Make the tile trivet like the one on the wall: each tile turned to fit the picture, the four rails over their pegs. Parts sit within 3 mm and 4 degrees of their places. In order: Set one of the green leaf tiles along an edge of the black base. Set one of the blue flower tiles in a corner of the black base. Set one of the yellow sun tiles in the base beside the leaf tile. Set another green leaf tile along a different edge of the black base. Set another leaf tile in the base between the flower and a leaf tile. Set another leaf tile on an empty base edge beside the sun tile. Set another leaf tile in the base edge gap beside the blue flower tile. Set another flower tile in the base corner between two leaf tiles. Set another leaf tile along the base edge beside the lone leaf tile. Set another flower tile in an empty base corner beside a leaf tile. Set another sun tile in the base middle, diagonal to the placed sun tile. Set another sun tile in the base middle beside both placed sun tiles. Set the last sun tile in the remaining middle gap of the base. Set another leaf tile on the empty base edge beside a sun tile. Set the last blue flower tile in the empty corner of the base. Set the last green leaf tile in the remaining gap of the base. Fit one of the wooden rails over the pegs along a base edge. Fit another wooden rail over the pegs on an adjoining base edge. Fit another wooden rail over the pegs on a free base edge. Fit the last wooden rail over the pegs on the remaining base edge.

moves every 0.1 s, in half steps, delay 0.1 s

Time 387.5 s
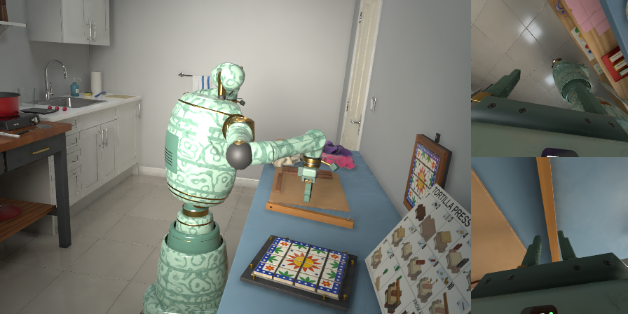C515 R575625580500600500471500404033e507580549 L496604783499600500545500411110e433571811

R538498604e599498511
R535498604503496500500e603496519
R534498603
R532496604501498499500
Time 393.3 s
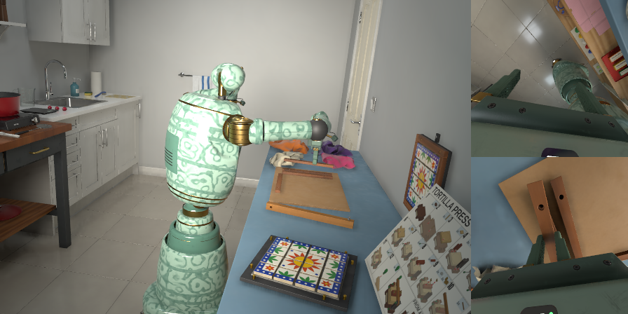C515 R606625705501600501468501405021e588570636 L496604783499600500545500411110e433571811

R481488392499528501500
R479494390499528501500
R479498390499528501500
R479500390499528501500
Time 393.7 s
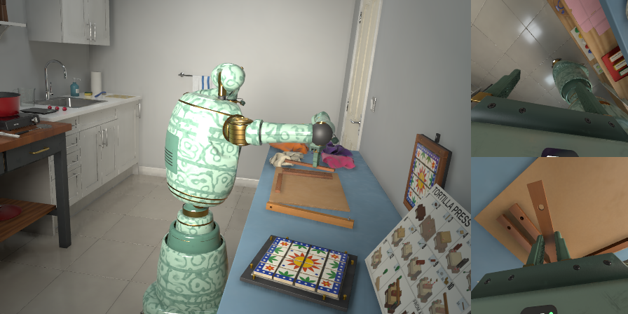C515 R602623681501600501449501414021e587569613 L496604783499600500545500411110e433571811

R476500390499528501500
R475500392500528503500
R473500393500528503500
R473500393499530501500
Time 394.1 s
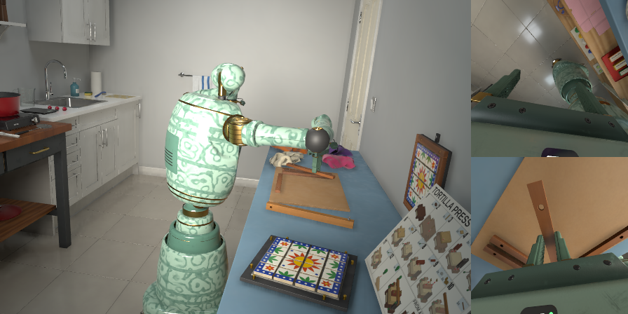C515 R597623655500600501430501429021e575572585 L496604783499600500545500411110e433571811

R473500393500528500500
R472500394500528500500
R471500393499528501500
R471500393499528501500
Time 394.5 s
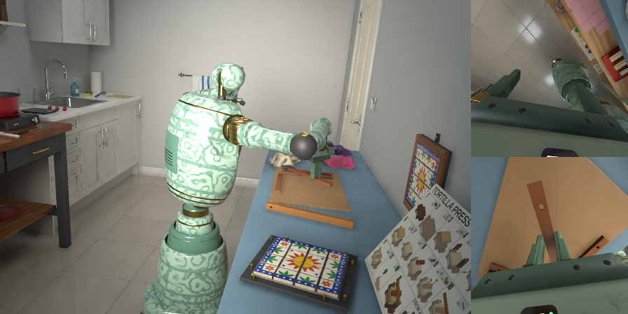C515 R592623634501600501417501444021e563573570 L496604783499600500545500411110e433571811

R469500394499528501500
R466500394499528501500
R466498394499528501500
R466498394499530501500e396518463
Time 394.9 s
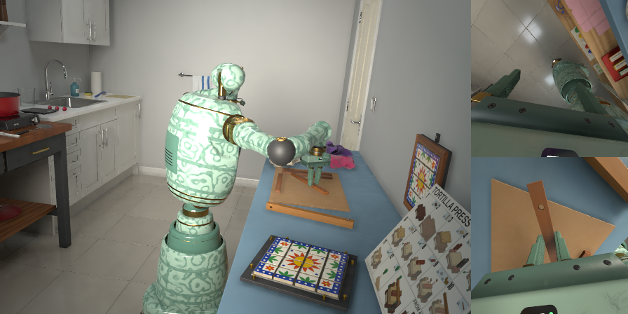C515 R585623608501600501406501465021e536576554 L496604783499600500545500411110e433571811

R465500396497528500500
R465500396499528499500
R463500394500528500500
R461500394499528501500
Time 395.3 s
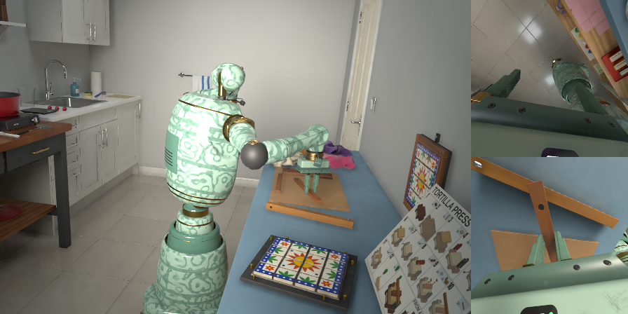C515 R578623589501600501401502483021e519579550 L496604783499600500545500411110e433571811

R461500397499528501500e419502502
R459500396499530501500e426504506
R459500396499530501500
R458498397497528500500
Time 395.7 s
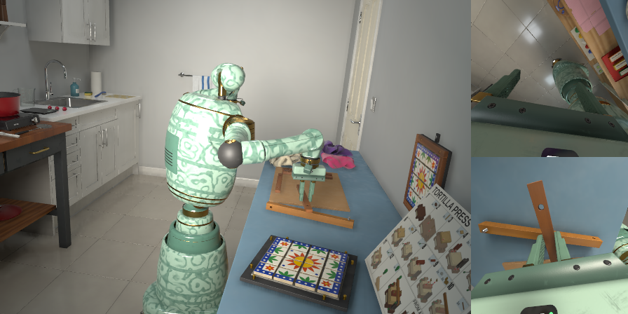C515 R570623566501600501400501505021e501579550 L496604783499600500545500411110e433571811

R458498397499528499500
R455498397500528500500e457496510
R454500395499528501500
R455500400499526501500
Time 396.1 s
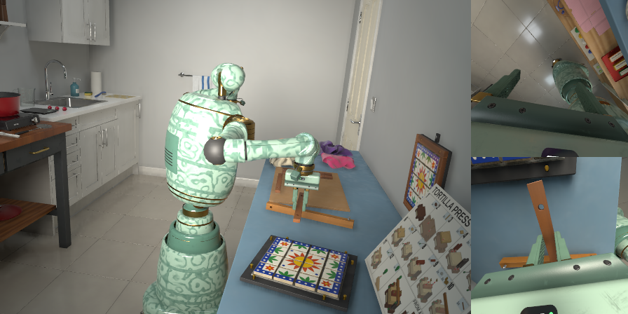C515 R559623541501600501404501528021e487577553 L496604783499600500545500411110e433571811

R453500401499518501500
R452498400499512499500e487492504
R449500399e496492501
R449502399e504488499
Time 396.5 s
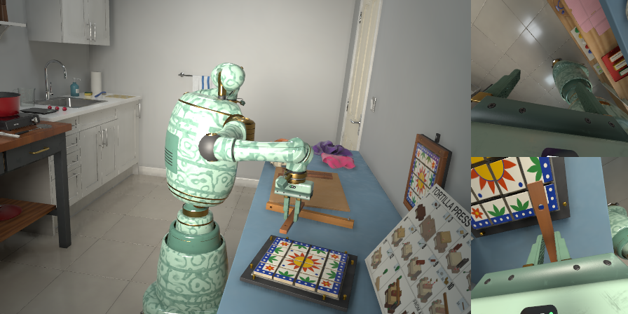C515 R549623520502600501408501538021e484575554 L496604783499600500545500411110e433571811

R448504401499500501500e513490496
R449506402
R454510414
R458512424
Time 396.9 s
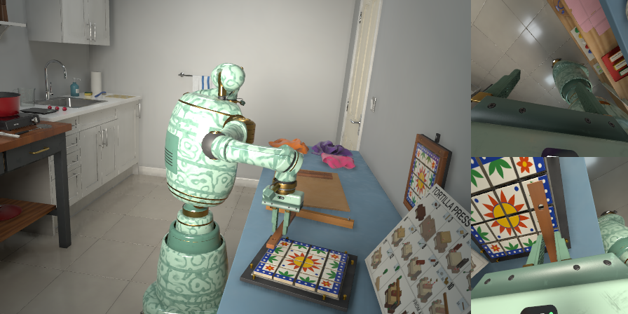C515 R539624501502600502408501538021e487573553 L496604783499600500545500411110e433571811

R466512438
R475512453
R483510467
R491506481
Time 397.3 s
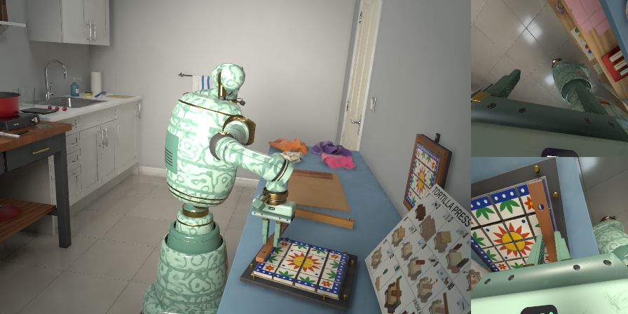C515 R533627489502600501408502538021e493573551 L496604783499600500545500411110e433571811

R495502491
hold
hold
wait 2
R477512511
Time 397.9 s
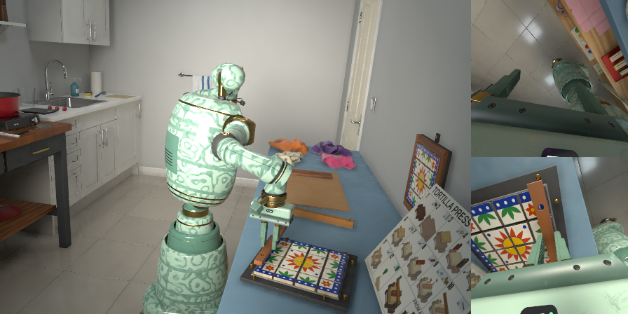C515 R532628488502600500408502538021e495574551 L496604783499600500545500411110e433571811

R457526519
R466528516500500500500
R489526505
R501520501e500518500
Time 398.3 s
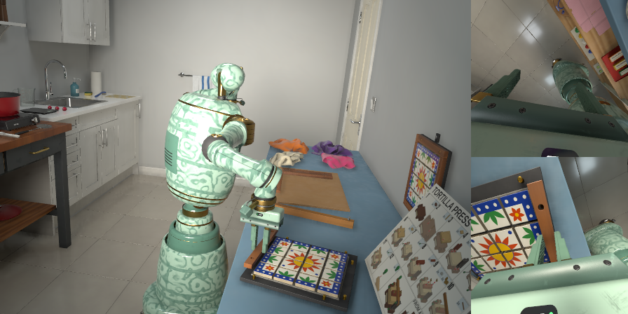C515 R526634490502600500408501538021e487577553 L496604783499600500545500411110e433571811

R501512499
hold
hold
hold
R501498501500500500510
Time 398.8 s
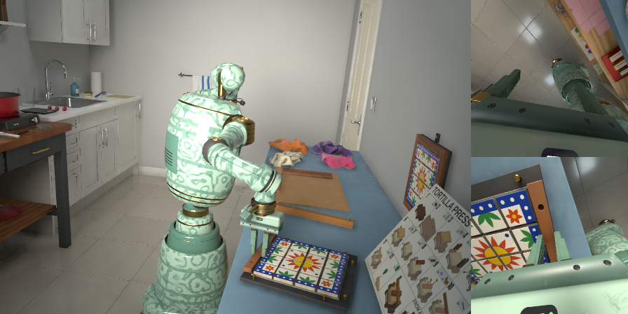C515 R526635490501600500407501538021e488579553 L496604783499600500545500411110e433571811

R501498501500500500509
R500500500
hold
hold
hold
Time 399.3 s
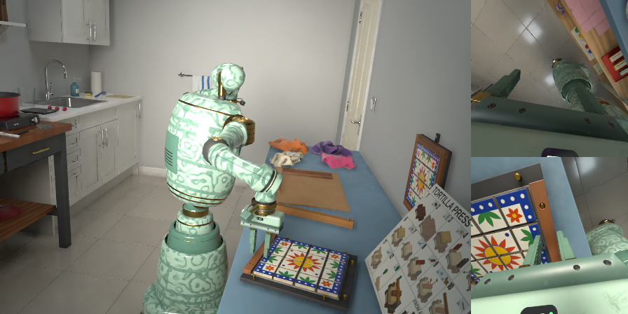C515 R526635490501600500407501538030e488578553 L496604783499600500545500411110e433571811

R501492499
R506484497
R514488495
R521496491
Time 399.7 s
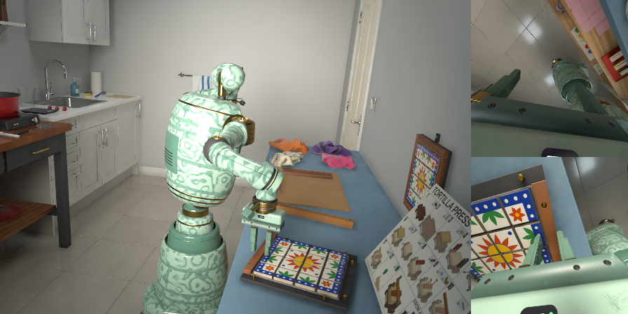C515 R527633490501600500407501538030e488577552 L496604783499600500545500411110e433571811

R519504491
R511510495
R506512497
R501512499
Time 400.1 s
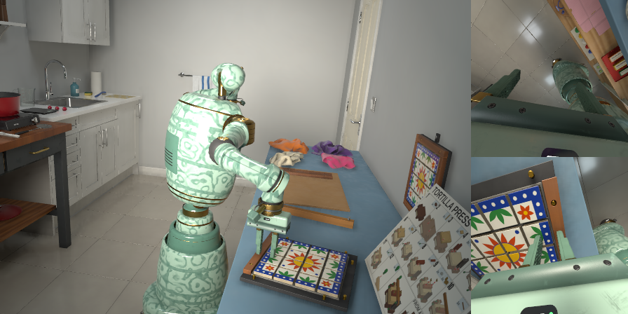C515 R531635489501600500407501538030e493578551 L496604783499600500545500411110e433571811

hold
R499506499
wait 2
R499492499
R500480500500500500505
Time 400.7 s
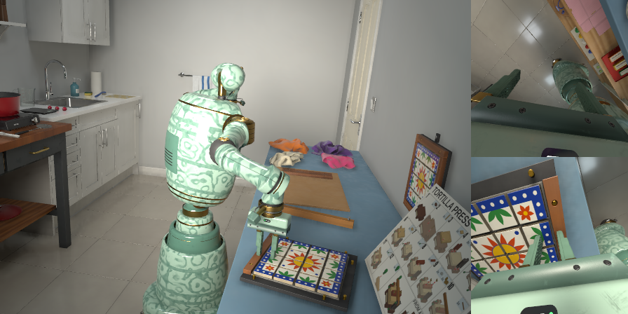C515 R531635489501600500407501538030e494578551 L496604783499600500545500411110e433571811

R505472511500496500500
R512472527500490500500
R524474546499484499500
R535478563500480500500e464496512
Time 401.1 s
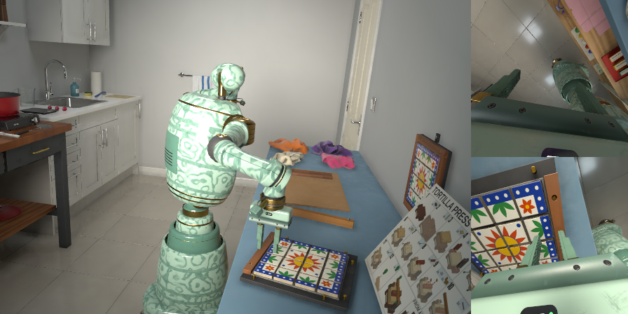C515 R533630492501600500406501533035e489574552 L496604783499600500545500411110e433571811

R543484580500478500500
R550488591500476500500
R551492598501476499500
R549496599503478500500e487506504
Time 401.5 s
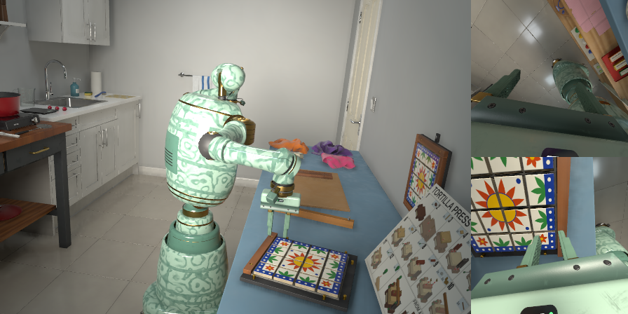C515 R541627508501600499402501519035e484574554 L496604783499600500545500411110e433571811

R549498599503478500500e497510500
R549498599501476499500e506508497
R547498599503476500500e514508495
R548498600503478500500
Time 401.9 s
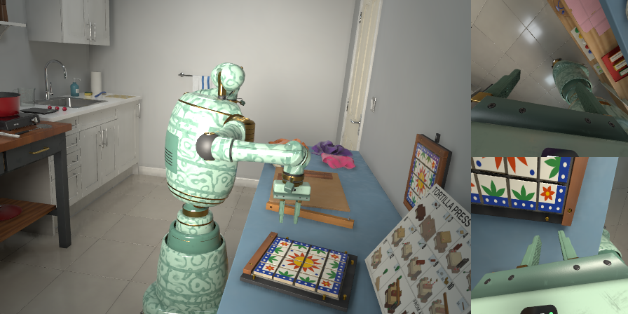C515 R551626529501600499400501501035e482575554 L496604783499600500545500411110e433571811

R548498600501478499500
R545498600501478499500
R542498600503478500500e544510489
R542498600501476501500e553512486
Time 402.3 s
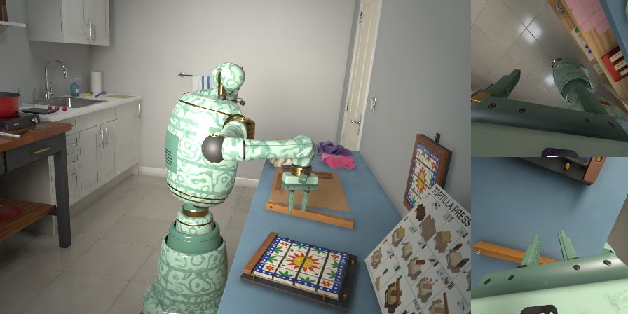C515 R561625551501600499401501484035e488576552 L496604783499600500545500411110e433571811

R545498603500476500500
R542498603501478499500
R541498602503478500500
R541498602503476500500
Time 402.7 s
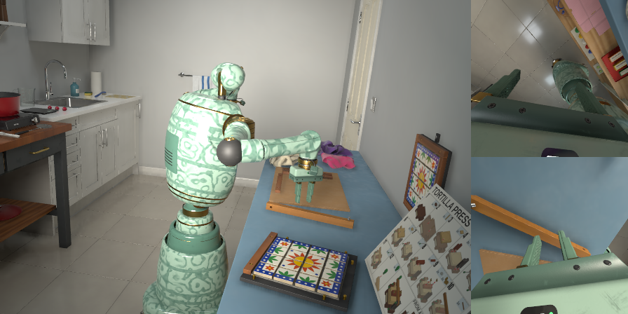C515 R570625574501600499405500467035e501578550 L496604783499600500545500411110e433571811

R539498603501476499500e597506504
R538498602501478499500e600508510
R537498603500478500500
R535496604500478500500
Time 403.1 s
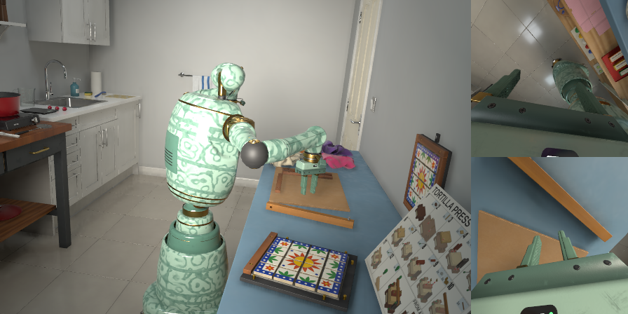C515 R580625599501600500414500450035e529578552 L496604783499600500545500411110e433571811

R534496603503478500500
R534498603503478500500
R534498603501476499500
R532498604501476499500
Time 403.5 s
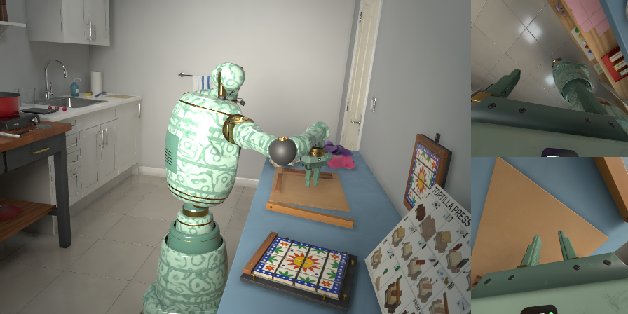C515 R586624619500600500422500437035e546575558 L496604783499600500545500411110e433571811

R531498606503478500500
R531496606501478501500
R531496606500478500500
R529498604501478499500
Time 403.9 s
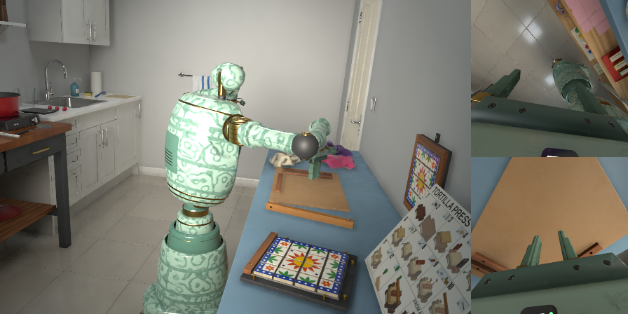C515 R593624642500600500434500425035e567573574 L496604783499600500545500411110e433571811

R528498606501478499500e560490589
R528498608501476499500e554486598
R527498607501476499500
R527496607503478500500
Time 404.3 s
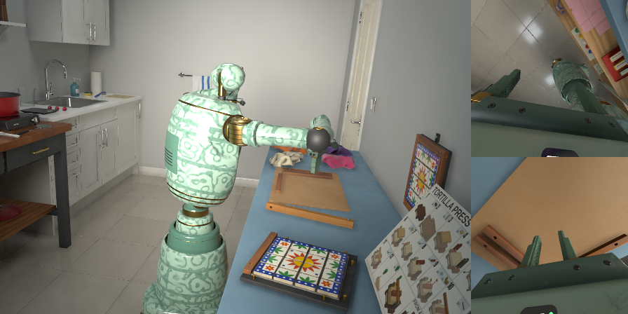C515 R598623665500600499448499414035e581571595 L496604783499600500545500411110e433571811

R524496607503478500500
R524498604501478499500
R523498597501476499500
R519498581501476499500
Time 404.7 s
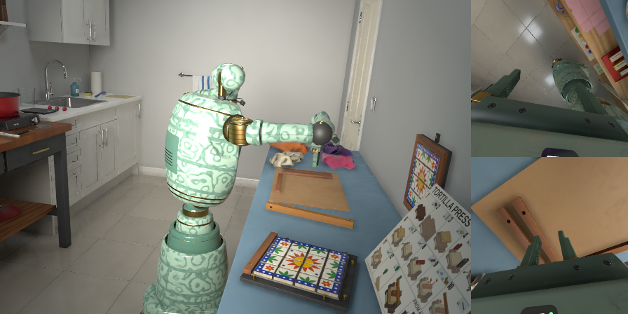C515 R604623692499600500466500406035e588569623 L496604783499600500545500411110e433571811

R515498566501478499500
R511498550501480499500
R509498533501486499500
R505498520501490499500
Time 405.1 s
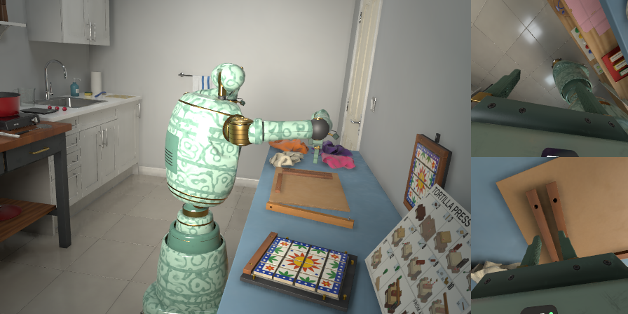C515 R606623704500600500480500402035e588568634 L496604783499600500545500411110e433571811

hold
hold
R500500500
hold
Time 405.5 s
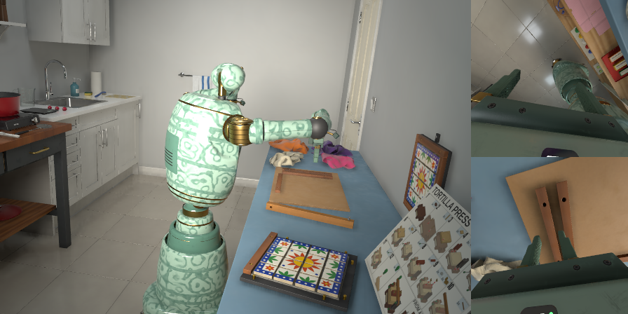C515 R607623707500600500484500401035e588568636 L496604783499600500545500411110e433571811

hold
hold
R499508499
R497520500
R497532500
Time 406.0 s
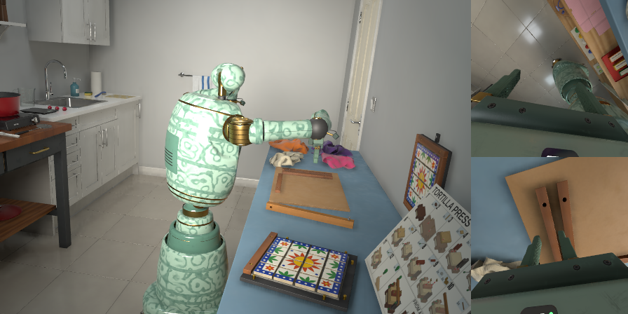C515 R607625707500600501484501401035e588570636 L496604783499600500545500411110e433571811

R497538500
R497540497
R499538499
R499532499
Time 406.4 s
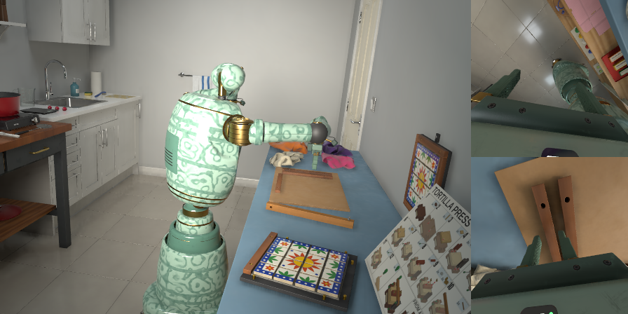C515 R606633707500600500484500401035e588573636 L496604783499600500545500411110e433571811

R497524500
R497516500
R500508500
hold
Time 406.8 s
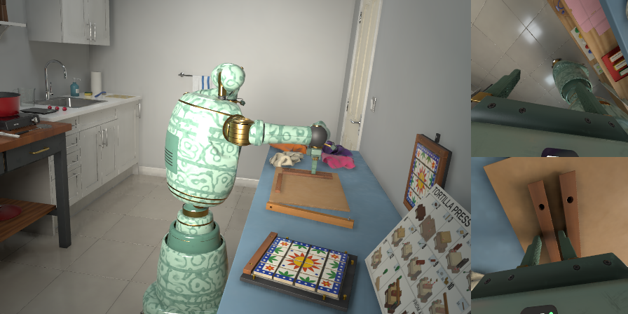C515 R606638707500600500484500401035e588577636 L496604783499600500545500411110e433571811

R499500499
R499500499500500500480
hold
hold
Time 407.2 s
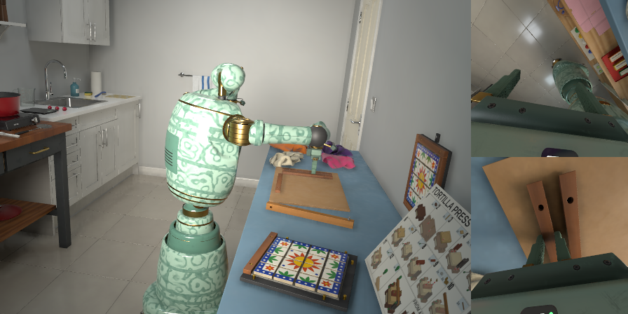C515 R606638707500600501484501401021e588577636 L496604783499600500545500411110e433571811

hold
hold
R500500500500500500490
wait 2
R499486499
R497472497
R496458487
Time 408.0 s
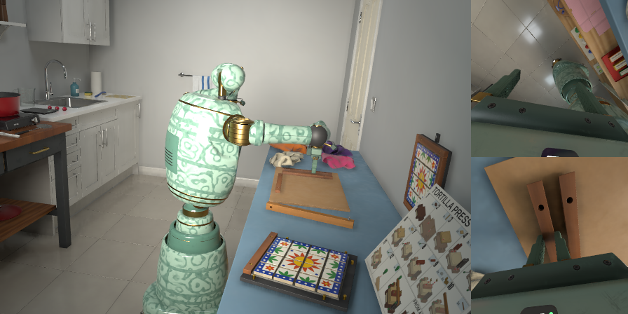C515 R606635707500600500484501401021e588575636 L496604783499600500545500411110e433571811

R497452473500502500500
R493454449
R488462429499504501500
R484470408
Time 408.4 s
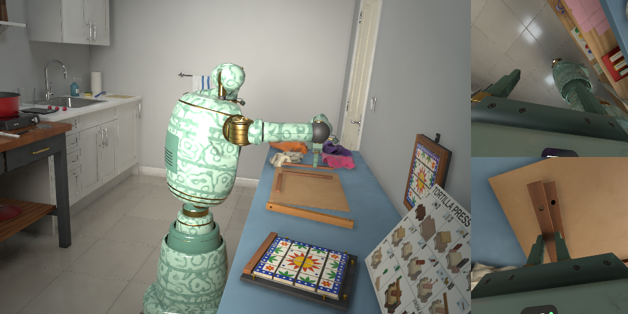C515 R605626696501600501482501402021e588570625 L496604783499600500545500411110e433571811

R482480396499504501500
R481488392499506501500
R482494393
R482498391499504501500
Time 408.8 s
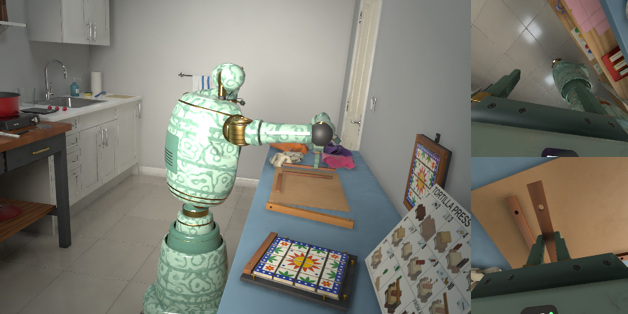C515 R602623676501600500480501402021e586569608 L496604783499600500545500411110e433571811

R482500391499504501500
R482500391499504501500
R481500392500504500500
R482500391500504500500
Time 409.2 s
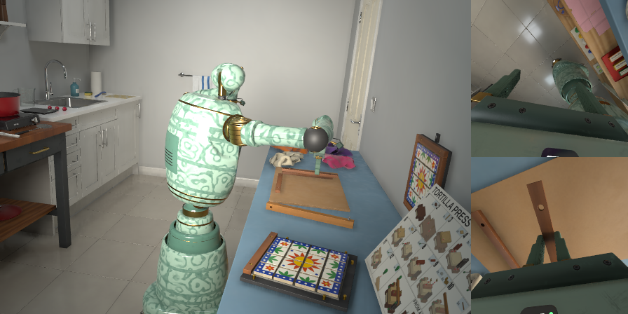C515 R598623653501600500477501403021e576570586 L496604783499600500545500411110e433571811

R483500392499504501500
R482500393499504501500
R482500393499504501500
R482500391499506501500
